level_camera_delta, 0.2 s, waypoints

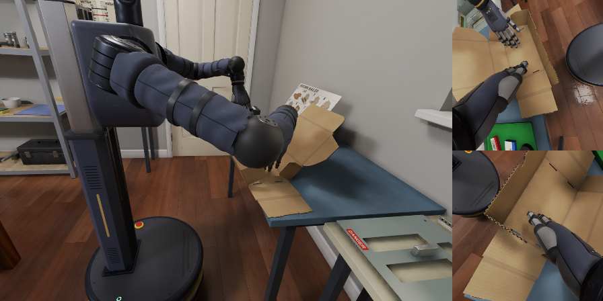R 183 399 615, 10 87 -49, -15 50 86, 31, tips 56 104 74, 27 143 97, 5 156 99, -18 145 97, -40 123 85. L 53 281 967, -15 93 32, -44 -36 83, 28, tips 55 -104 74, 26 -140 101, 5 -154 102, -18 -145 97, -40 -123 85. Base. Camera 1182, 3 44 90, 100 -6 0

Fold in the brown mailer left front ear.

R500510496492501500485i499500500m494487513r500499500l500500500 L419522534487470499499t500500500i501497496m500501500r500500500l500499499 B500500499
